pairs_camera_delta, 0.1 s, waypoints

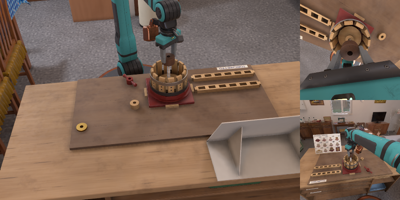R 82 -190 1471, 4 75 66, -71 49 -50, 54. Camera 1049, -4 -75 -66

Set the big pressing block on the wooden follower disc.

position x=+0 y=+5 z=+4 rotation rx=-0.1 ry=-0.4 rz=-0.3 grip=-9
